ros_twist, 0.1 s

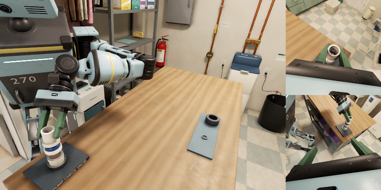R 402 -232 1111, 7 76 -64, 93 18 31, 110. L 540 50 990, 67 -37 -64, -49 -87 -1, 34. Base. Camera 971 118 1328, -78 40 -49, 43 90 5

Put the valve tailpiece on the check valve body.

right_twist: {linear: {x: 0.000, y: 0.000, z: 0.000}, angular: {x: 0.00, y: 0.00, z: 0.00}}
right_gripper: {position: 0.110}
left_twist: {linear: {x: -0.001, y: -0.004, z: -0.002}, angular: {x: -0.01, y: -0.01, z: 0.02}}
left_gripper: {position: 0.024}
cmd_vel: {linear: {x: 0.000, y: 0.000}, angular: {z: 0.00}}
